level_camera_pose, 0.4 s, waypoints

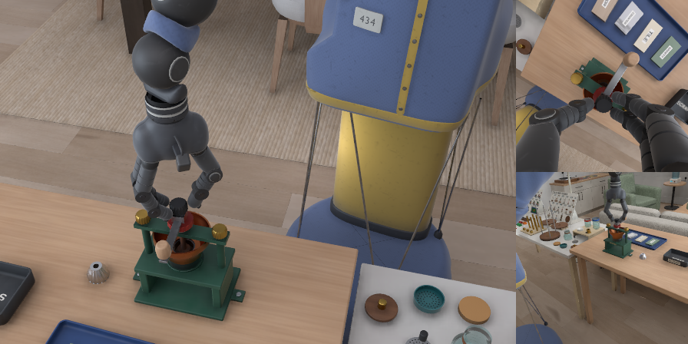R -131 702 713, 0 100 0, -96 0 -28, 27, tips 0 -25 177, 15 25 178, -15 25 178. Camera 925, 0 67 74, 100 0 0
R467675428500600500404500472027t500500500i500500500m500500500

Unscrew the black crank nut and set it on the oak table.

R467675428500600500411500545029t500498500i500499500
